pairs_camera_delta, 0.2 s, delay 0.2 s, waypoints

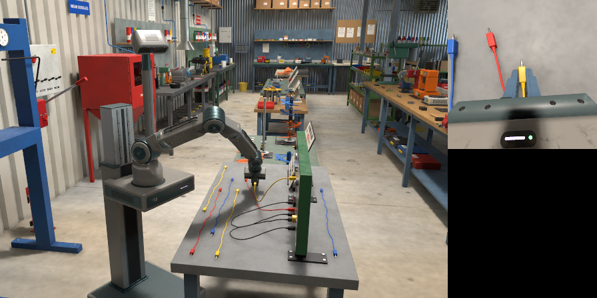R 170 187 2094, 7 63 77, 99 4 -12, 12. Base. Camera 773, 0 -96 -28

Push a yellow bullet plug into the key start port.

position x=+5 y=-67 z=-56 rotation rx=-0.1 ry=+9.5 rz=+2.6 grip=-12 | base forward=+0 left=+0 turn_left=+0.0
